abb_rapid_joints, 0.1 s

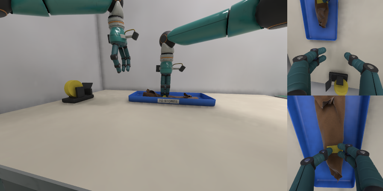R joints 119 44 -79 64 94 -88 -122, 650 -116 39, 4 0 -100, -98 22 -4, 12, tips 0 -15 146, 12 14 146, -12 14 146. L joints 119 46 -58 74 -93 101 -140, 618 83 154, 13 -7 -99, -96 26 -14, 46, tips 0 32 146, 12 -31 147, -12 -31 147. Torso joints 346. Base. Head -1 12. Camera 183 -2 122, 98 -2 -20, -2 -100 0
T_ROB_R: MoveAbsJ [118.8,44.5,-78.9,63.7,93.9,-87.7,-122.1], vmax, fine, tool0;
T_ROB_R: g_MoveTo 12.3;
T_ROB_R: Set_thumb [0.0,-15.4,145.8];
T_ROB_R: Set_index [11.5,14.2,146.2];
T_ROB_R: Set_middle [-11.5,13.8,146.1];
T_ROB_L: MoveAbsJ [119.3,46.2,-58.2,74.4,-92.8,101.3,-140.4], vmax, fine, tool0;
T_ROB_L: g_MoveTo 46.5;
T_ROB_L: Set_thumb [0.0,32.5,145.6];
T_ROB_L: Set_index [11.5,-31.1,146.9];
T_ROB_L: Set_middle [-11.5,-31.1,146.9];
Set_torso [346.4];
Set_base [0.0,0.0,0.0];
Set_head [-1.1,11.6];

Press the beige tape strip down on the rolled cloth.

T_ROB_R: MoveAbsJ [118.4,44.4,-78.9,63.8,93.7,-87.4,-122.1], vmax, fine, tool0;
T_ROB_R: g_MoveTo 12.6;
T_ROB_R: Set_thumb [0.0,-15.7,145.3];
T_ROB_R: Set_index [11.5,14.6,146.4];
T_ROB_R: Set_middle [-11.5,14.2,146.2];
T_ROB_L: g_MoveTo 46.9;
T_ROB_L: Set_thumb [0.0,32.6,145.8];
T_ROB_L: Set_index [11.5,-31.6,146.4];
T_ROB_L: Set_middle [-11.5,-31.5,146.9];
